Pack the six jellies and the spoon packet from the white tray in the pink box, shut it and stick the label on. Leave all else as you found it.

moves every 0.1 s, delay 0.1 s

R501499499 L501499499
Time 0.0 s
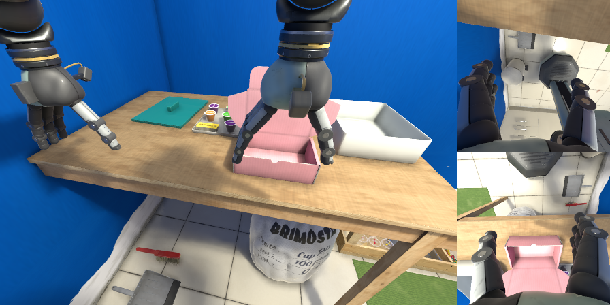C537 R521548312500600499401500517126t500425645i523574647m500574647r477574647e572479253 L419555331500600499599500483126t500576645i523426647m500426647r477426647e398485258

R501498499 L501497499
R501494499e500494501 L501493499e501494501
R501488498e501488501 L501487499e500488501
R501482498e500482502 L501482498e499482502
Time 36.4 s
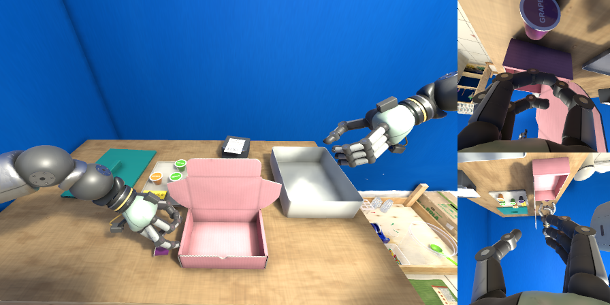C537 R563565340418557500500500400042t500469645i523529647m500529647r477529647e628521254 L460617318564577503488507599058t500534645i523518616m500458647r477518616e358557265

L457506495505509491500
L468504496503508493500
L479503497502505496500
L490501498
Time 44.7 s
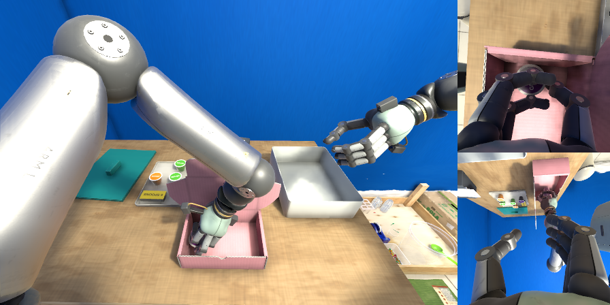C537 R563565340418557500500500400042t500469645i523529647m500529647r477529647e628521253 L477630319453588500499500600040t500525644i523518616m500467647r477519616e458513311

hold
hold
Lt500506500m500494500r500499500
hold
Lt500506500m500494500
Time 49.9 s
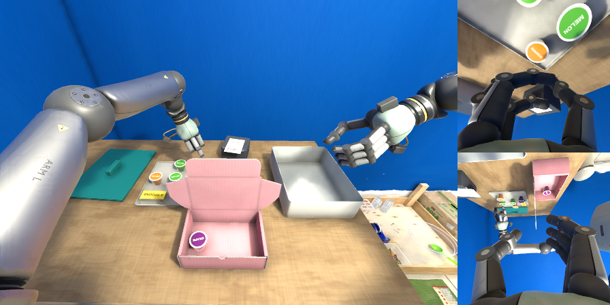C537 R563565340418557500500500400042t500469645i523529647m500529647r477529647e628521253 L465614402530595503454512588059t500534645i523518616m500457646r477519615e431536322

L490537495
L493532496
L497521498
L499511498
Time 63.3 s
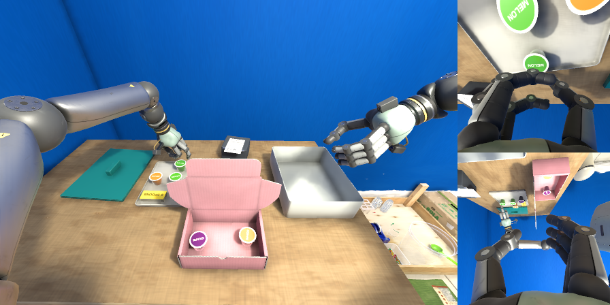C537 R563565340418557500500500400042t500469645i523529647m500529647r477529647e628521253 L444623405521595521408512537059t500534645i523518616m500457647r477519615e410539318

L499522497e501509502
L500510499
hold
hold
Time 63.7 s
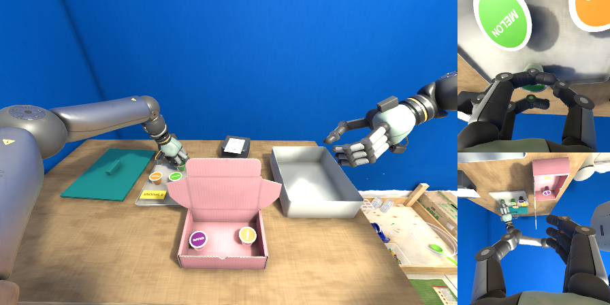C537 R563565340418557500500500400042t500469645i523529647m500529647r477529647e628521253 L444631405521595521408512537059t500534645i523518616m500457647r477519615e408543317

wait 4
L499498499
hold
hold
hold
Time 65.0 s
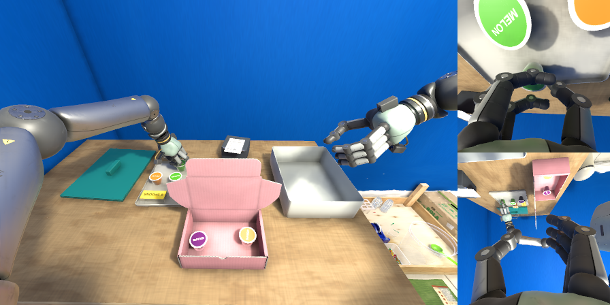C537 R563565340418557500500500400042t500469645i523529647m500529647r477529647e628521253 L444631405521595521408512537049t500529645i523518616m500462647r477519615e408543317

Lm500504500
Lt500498500m500504500
Lt500497499
Lt500496499
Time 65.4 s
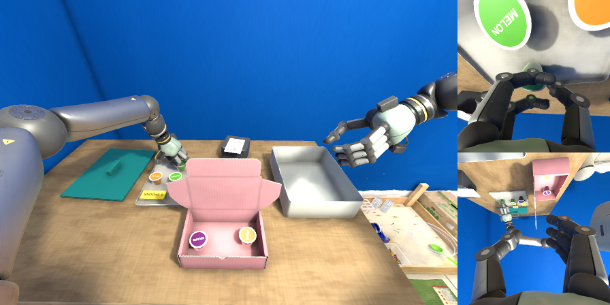C537 R563565340418557500500500400042t500469645i523529647m500529647r477529647e628521253 L444631405521595521408512537044t500527645i523518616m500465647r477519615e408543317

Lt500495499
Lt500495499
Lt500495499
L500498498
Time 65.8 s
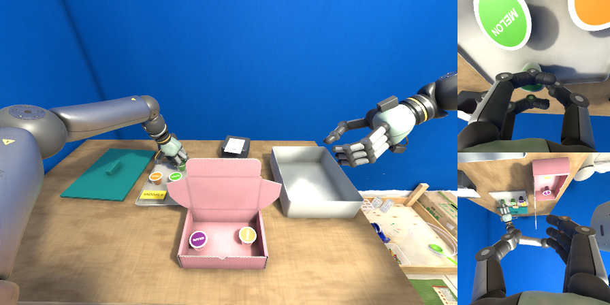C537 R563565340418557500500500400042t500469645i523529647m500529647r477529647e628521253 L444631405521595521408512537042t500525645i523518616m500465647r477519615e408543317

L500489498
L499477496
L497466487500499500500
L496462475500498500500
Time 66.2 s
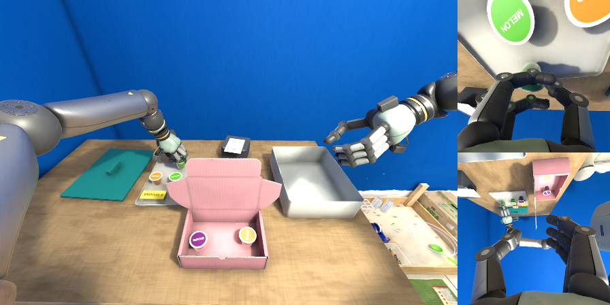C537 R563565340418557500500500400042t500469645i523529647m500529647r477529647e628521253 L443624403521595521408512536041t500524645i523518616m500465647r477519615e407540316

L494469461500496500500
L492482450500495500500
L490492445500495500500e458497470
L491495444500495500500e462501470
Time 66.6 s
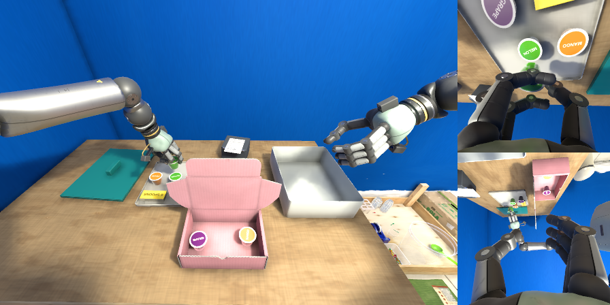C537 R563565340418557500500500400042t500469645i523529647m500529647r477529647e628521253 L441613386519595524406512531041t500524645i523518616m500465647r477519615e392534307

L492497444499494500500e466504470
L492497444499494500500e470506471
L492496443499495500500e472508470
L492496443499495500500e474510470
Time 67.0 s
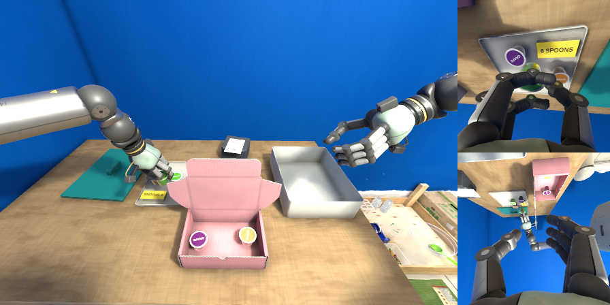C537 R563565340418557500500500400042t500469645i523529647m500529647r477529647e628521253 L437612362517595525403511522041t500524645i523518616m500465647r477519615e376536292

L493497444498494500500e479510473
L496497444497494500500e483509476
L504497446493494500500e492502487
L515496449490492500500e503489500
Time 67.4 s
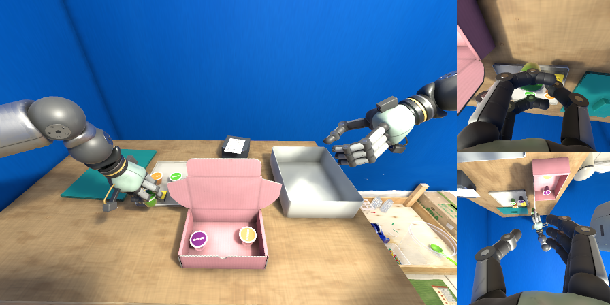C537 R563565340418557500500500400042t500469645i523529647m500529647r477529647e628521254 L435611339515596524402512513041t500524645i523518616m500465647r477519615e366540279

L531496460489491502500e518472519
L544497472491491503500e536462535
L553498486496492503500e546462542
L556498496502494502500e552467541
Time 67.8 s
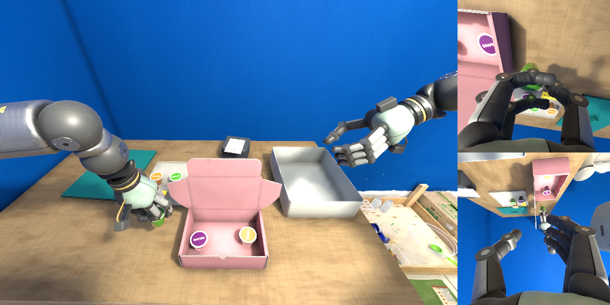C537 R563565340418557500500500400042t500469645i523529647m500529647r477529647e628521254 L449610324510599514400510499041t500524645i523518616m500465647r477519615e372531285

L556499502505495501500e556473538
L556499505507494499500
L556499506508494498500
L554499507508495497500
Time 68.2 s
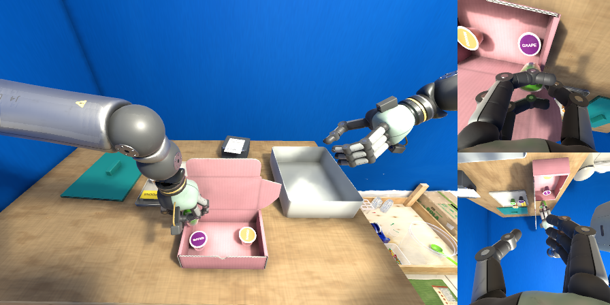C537 R563565340418557500500500400042t500469645i523529647m500529647r477529647e628521254 L473610325506597522401509491041t500524645i523518616m500465647r477519615e396518302

L553499507505495498500e558489519
L549499506503495499500
L537498505502496499500
L524499503
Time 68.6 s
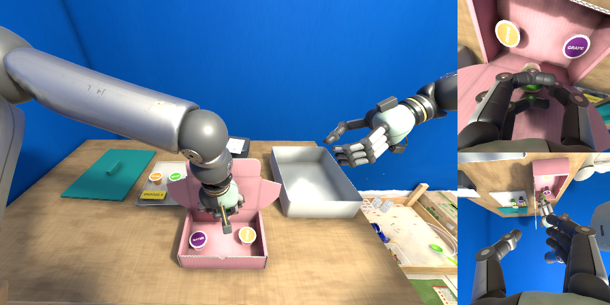C537 R563565340418557500500500400042t500469645i523529647m500529647r477529647e628521254 L496610328506595529402511484041t500524645i523518616m500465647r477519615e421513310

L510499501500499499500
L501499499
hold
hold
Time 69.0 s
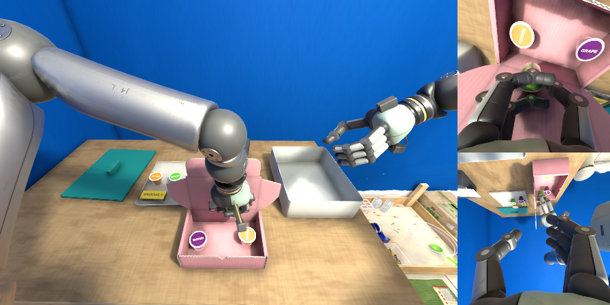C537 R563565340418557500500500400042t500469645i523529647m500529647r477529647e628521254 L500609329506595529402512483041t500524645i523518616m500465647r477519615e428513312

hold
hold
hold
L498499500
hold
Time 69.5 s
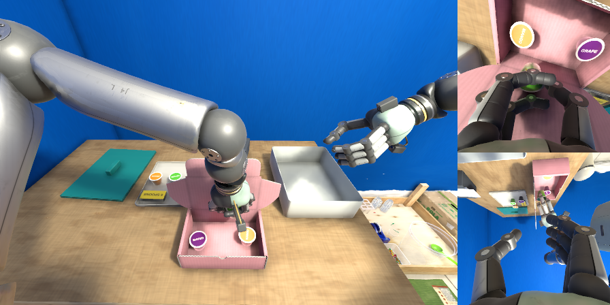C537 R563565340418557500500500400042t500469645i523529647m500529647r477529647e628521254 L500609329506595529402512483041t500524645i523518616m500465647r477519615e428513312

hold
hold
L498508499
L498518500
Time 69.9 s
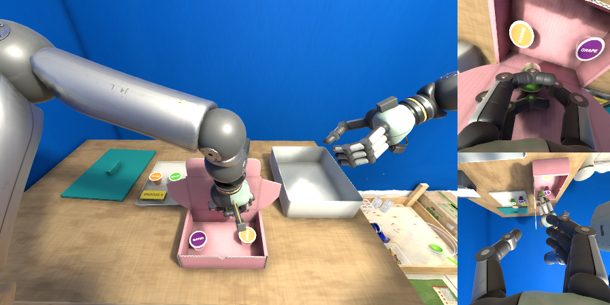C537 R563565340418557500500500400042t500469645i523529647m500529647r477529647e628521254 L500609329506595529402512483041t500524645i523518616m500465647r477519615e428513312

L498527501
L498533501500501500500e507518511
L498532499e507517510
L499528499e506517509
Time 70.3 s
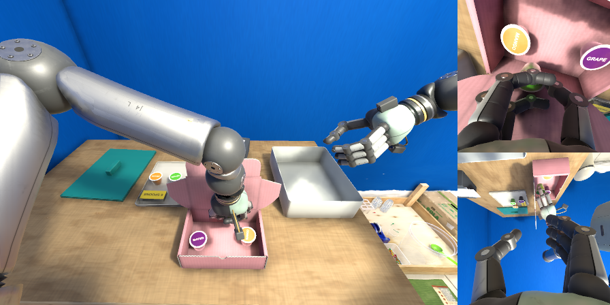C537 R563565340418557500500500400042t500469645i523529647m500529647r477529647e628521254 L500621330506596529402511483041t500524645i523518616m500465647r477519615e430520316

L499521499
L499513499
L499506499
hold
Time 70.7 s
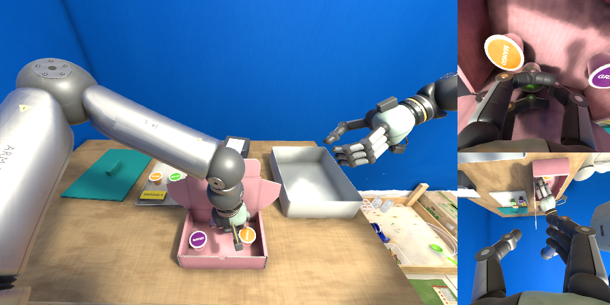C537 R563565340418557500500500400042t500469645i523529647m500529647r477529647e628521253 L500630330506595529402511483041t500524645i523518616m500465647r477519615e432525319

hold
L499499499
Lt500506500m500494500
hold
Lt500506500m500494500
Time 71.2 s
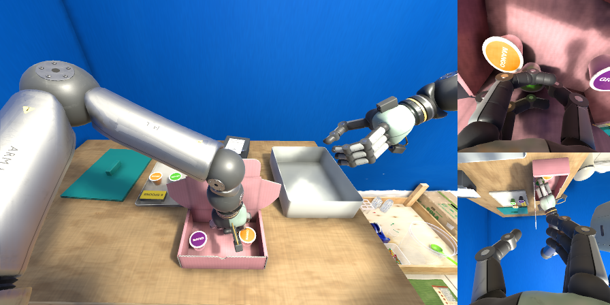C537 R563565340418557500500500400042t500469645i523529647m500529647r477529647e628521253 L500631330506595529402511483043t500525645i523518616m500464647r477519615e432526319

Lt500506500m500495500
Lt500506500m500498500
hold
hold
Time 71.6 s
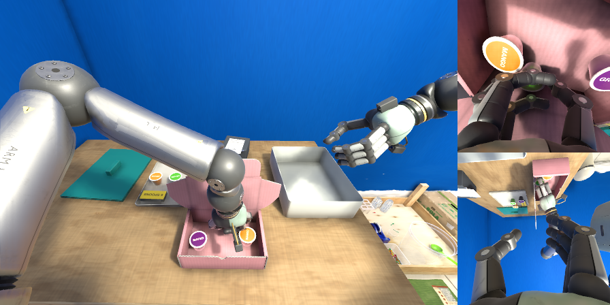C537 R563565340418557500500500400042t500469645i523529647m500529647r477529647e628521254 L500631330506595529402512483057t500532645i523518616m500457647r477519615e432526319

hold
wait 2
L499490499
L498479499
L492468498500501500500
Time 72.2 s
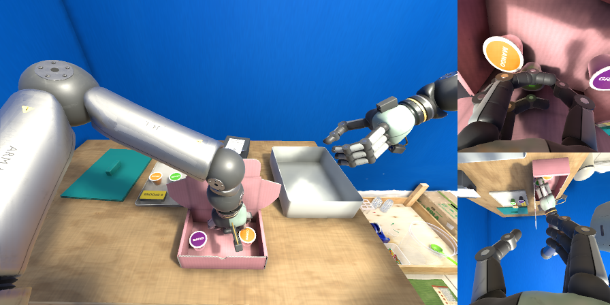C537 R563565340418557500500500400042t500469645i523529647m500529647r477529647e628521253 L500630330506595529402511483059t500534645i523518616m500457647r477519615e432525318

L483463497500502500500e477478485
L469469496500503501500
L456479495500505502500
L449490495499506502500
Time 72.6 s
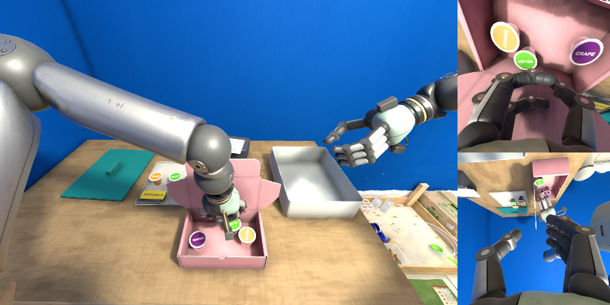C537 R563565340418557500500500400042t500469645i523529647m500529647r477529647e628521254 L492616329507595529402511486059t500534645i523518616m500457647r477519615e421517313

L448497495498506503500
L448499495496506503500e450508477
L448498495494506503500
L448498495493506503500
